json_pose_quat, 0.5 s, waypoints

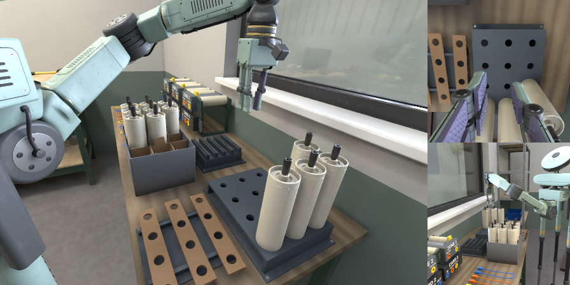R 517 -393 269, 0 1 -100, 64 -77 -1, 28. Base. Camera -2 -407 403, 88 18 -44, 22 -97 5
{"arm": {"position": [0.517, -0.393, 0.269], "rotation": [0.006, -0.941, -0.337, -0.001], "gripper": 0.028}, "base": [0.000, 0.000, 0.000]}

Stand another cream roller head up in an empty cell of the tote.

{"arm": {"position": [0.490, -0.542, 0.252], "rotation": [0.001, -0.941, -0.337, -0.001]}}
